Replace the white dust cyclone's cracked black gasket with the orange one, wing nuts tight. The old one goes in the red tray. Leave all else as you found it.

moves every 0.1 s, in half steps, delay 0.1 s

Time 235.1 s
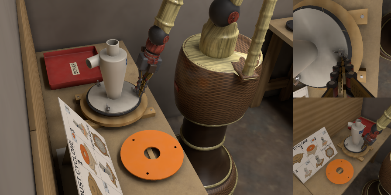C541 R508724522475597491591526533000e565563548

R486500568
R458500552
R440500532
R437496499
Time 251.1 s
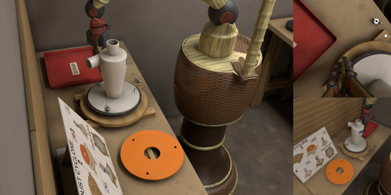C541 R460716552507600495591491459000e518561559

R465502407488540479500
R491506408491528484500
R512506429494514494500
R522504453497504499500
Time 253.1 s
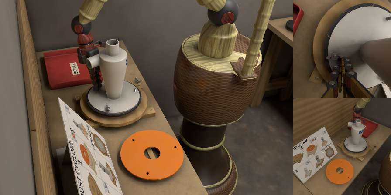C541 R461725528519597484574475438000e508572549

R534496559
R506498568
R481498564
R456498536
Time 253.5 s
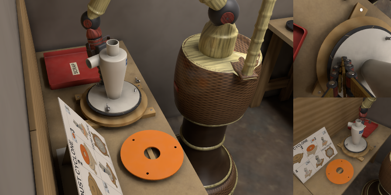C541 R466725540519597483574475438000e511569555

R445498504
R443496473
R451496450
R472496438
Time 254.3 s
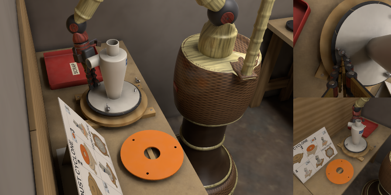C541 R456724529519597484574475438000e507574550

R562496529
R540498553
R515498567
R488498567
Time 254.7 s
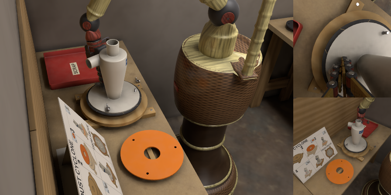C541 R467724536519597483574475438000e511569552

R462498551
R448498514
R446496478
R450496453
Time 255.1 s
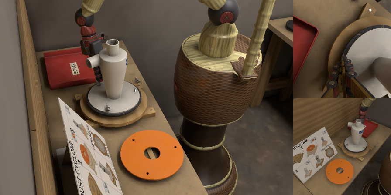C541 R459724543520597483574474438000e508572558

R457494441
R490496441
R525496447
R555496467
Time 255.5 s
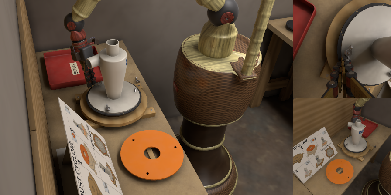C541 R453724531519597484574475438000e506575552

R568496491
R566496522
R551496549
R523496565
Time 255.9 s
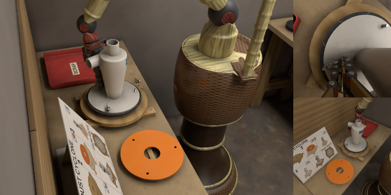C541 R466724531518597484574476438000e511570550

R497498568
R467498556
R447498532
R443498493
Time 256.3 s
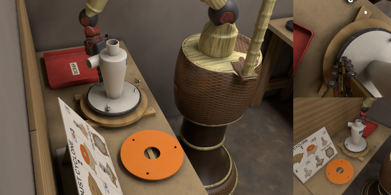C541 R463724543519597483574474438000e511570558

R448496458
R458494439
R476496438
R511496447
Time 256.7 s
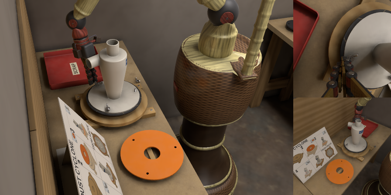C541 R453724535520597484574475438000e506575554

R544496461
R565496484
R569496511
R555496540
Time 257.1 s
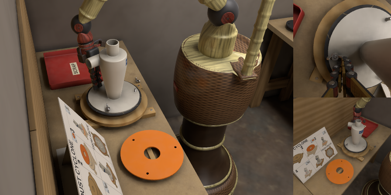C541 R461724529519597484574475438000e509572549

R534496559
R506498568
R480498562
R458498535
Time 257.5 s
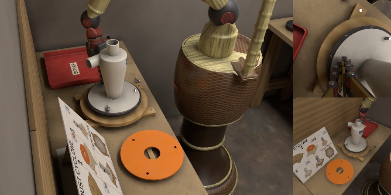C541 R466723540519597483574475438000e512569555

R445498504
R443496473
R451496450
R474496439
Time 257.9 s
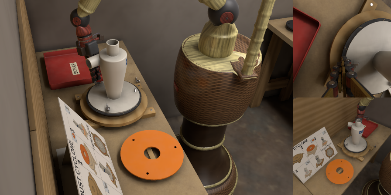C541 R455724540520597483574474438000e507573557

R500496440
R533494456
R558494476
R569496504
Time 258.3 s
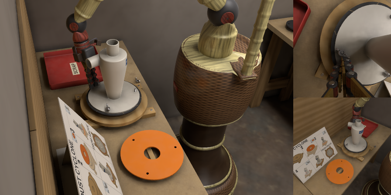C541 R457724529519597484574475438000e508574550

R560496528
R537498553
R517494562
R506476543
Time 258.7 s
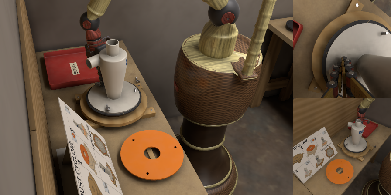C541 R467723536518597483574475438000e512569553

R502456515503502501517
R489462493510508506500
R477482481516514512532
R471498477518516515500
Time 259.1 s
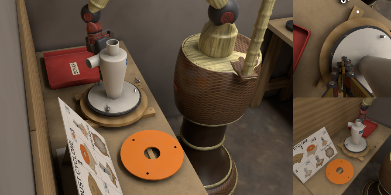C541 R466717538515598487572480434000e517564555

R471504482516516516500
R482502489509510511500
R496498498502504503500
hold
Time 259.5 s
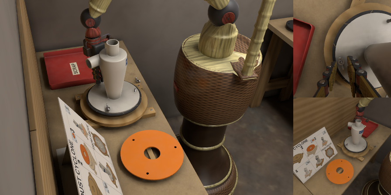C541 R461718535505600495567493426030e518564549

hold
R502510503
R502522503
R501526502
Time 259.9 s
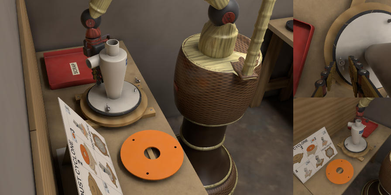C541 R461720535506600495567492426032e517564549

R501522502
R501512502
hold
hold
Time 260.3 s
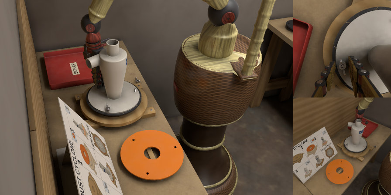C541 R461724535506600495567492426032e514567549

R503496501500500500468
hold
hold
hold
hold
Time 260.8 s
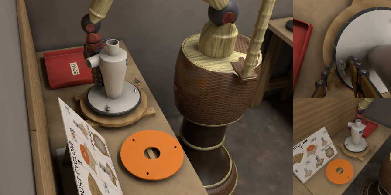C541 R461724535506600495567492426030e514567549

hold
hold
hold
hold
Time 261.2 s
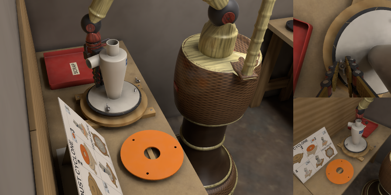C541 R461724535506600495567492426016e514567549

hold
R501496502500498500500
R501496502500488500500
R501496502499478503500
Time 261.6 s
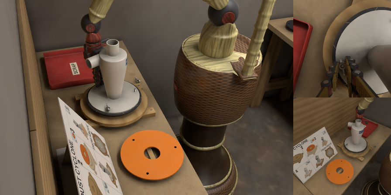C541 R461724535506600495567492426015e514567549

R503496501498472504500
R503494501498470501500
R502492503498472501500
R501492502498476501500
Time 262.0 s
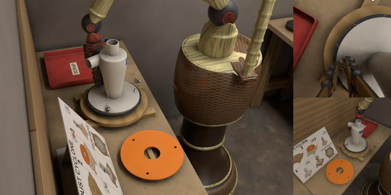C541 R461724535506600495580493441015e515567549

R501494502498486501500
hold
hold
R503488501
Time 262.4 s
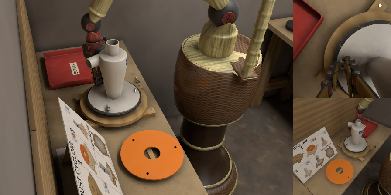C541 R461723535506600495586492450015e515567549

R501478502
R499468503
R496464509
R483468535501498502500
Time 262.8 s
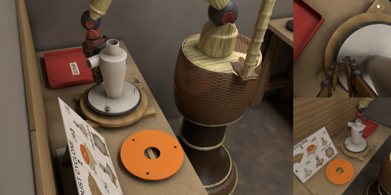C541 R461720535505600495586493450015e517565549

R473478561501494502500
R500492581505486504500
R537504589507480508500
R565510582507478508500
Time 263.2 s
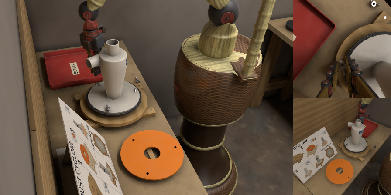C541 R457715547504600496589494455015e519562555

R577514571506478506500
R586520557504476502500
R589528546503478501500
R584546538502480499500
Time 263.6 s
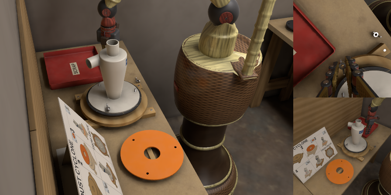C541 R473719563500600499596500471015e525558563

R571562528502484499500
R544574516502490499500
R519576505
R504558500
